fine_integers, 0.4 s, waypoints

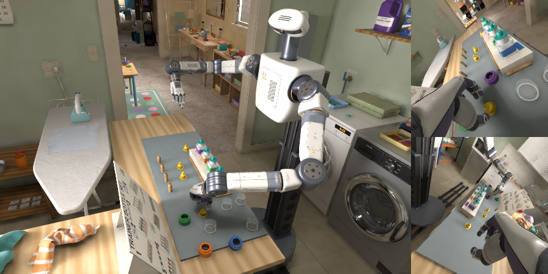R 450 -386 227, 0 1 -100, 0 100 1, 16, tips 15 25 124, 15 69 126, 6 43 74, -10 40 66, -22 39 59. L 540 262 67, -1 0 -100, -19 98 0, 40, tips 15 -19 124, 24 -74 125, 6 -74 126, -10 -40 66, -21 -39 60. Base. Camera 850 1027 866, -32 -80 -50, -94 35 4
45023,-38644,22683,-32,31378,89,1573,1504,2517,12439,1546,6862,12563,583,4318,7376,-974,4000,6601,-2156,3882,5920,53980,26175,6657,2940,-31225,-2,4029,1498,-1909,12410,2386,-7430,12520,599,-7445,12562,-961,-4046,6619,-2135,-3911,6002,0,0,0

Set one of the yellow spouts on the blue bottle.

45021,-38650,22684,-32,31377,76,1553,1514,2507,12441,1532,6826,12556,570,4331,7352,-977,4002,6616,-2130,3908,5843,54048,26264,3422,2811,-31307,-84,2970,1498,-2409,12410,2386,-6930,12520,599,-6845,12462,-962,-4049,6627,-2112,-3913,6030,-1,4,0
